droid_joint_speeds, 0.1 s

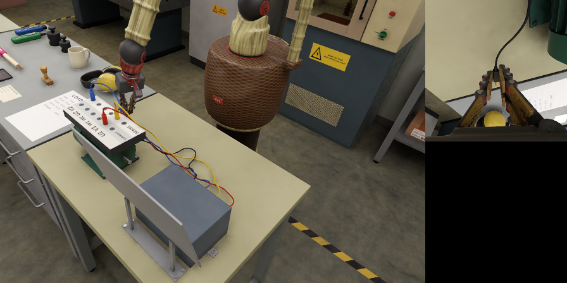R joints 9 30 27 98 -38 27 130, 557 -164 67, -1 -28 -96, 96 -26 6, 13. Torso joints 334. Camera 1095 699 757, -60 -47 -65, -67 74 7

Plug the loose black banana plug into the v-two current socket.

[0.27, -0.14, -0.41, 0.08, 1.31, 0.38, -1.56, 1.00, 0.000]
